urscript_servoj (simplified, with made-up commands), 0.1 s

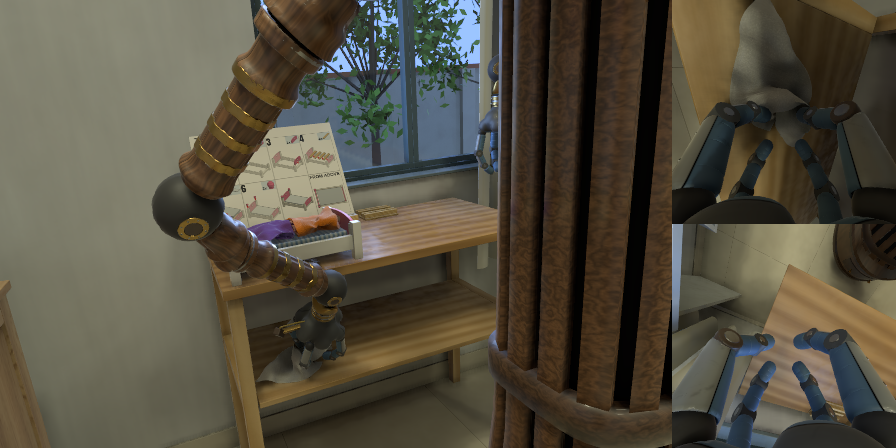R joints 67 91 -107 103 87 -73 -32, 635 -437 909, 0 0 -100, 37 93 0, 44, tips 0 -32 179, 32 0 179, 0 32 179, -31 0 179. L joints 54 49 -134 85 -2 -49 -40, 615 209 505, 56 2 -83, 55 73 40, 56, tips 0 38 179, 38 0 179, 0 -38 179, -38 0 179. Torso joints 343. Base. Camera -446 514 1144, 90 -34 -26, -37 -92 -8
right: servoj([1.1729, 1.5924, -1.8709, 1.8053, 1.5214, -1.2713, -0.5527])
right: rq_move(197)
right: set_thumb([0.000, -0.032, 0.179])
right: set_index([0.032, 0.000, 0.179])
right: set_middle([0.000, 0.032, 0.179])
right: set_ring([-0.031, 0.000, 0.179])
left: servoj([0.9402, 0.8496, -2.3343, 1.4821, -0.0350, -0.8551, -0.6987])
left: rq_move(181)
left: set_thumb([0.000, 0.038, 0.179])
left: set_index([0.038, 0.000, 0.179])
left: set_middle([0.000, -0.038, 0.179])
left: set_ring([-0.038, 0.000, 0.179])
set_torso([0.343])
set_base([0.000, 0.000, 0.0000])

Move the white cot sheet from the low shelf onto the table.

left: servoj([0.9370, 0.8336, -2.3242, 1.4693, -0.0366, -0.8702, -0.6887])
set_base([0.000, 0.000, -0.0002])
